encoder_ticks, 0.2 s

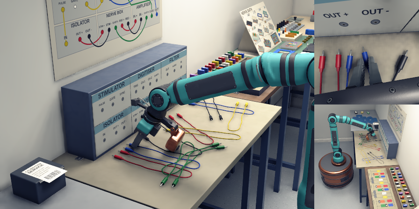R joints -16 -4 118 7 37 168, 664 194 16, 45 21 -87, 41 -91 0, 10. Camera -421 1144 760, 66 -65 -38, -70 -71 -2
1861,1998,3385,2123,2473,3957,10

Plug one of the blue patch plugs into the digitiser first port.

1862,1995,3376,2122,2486,3957,0
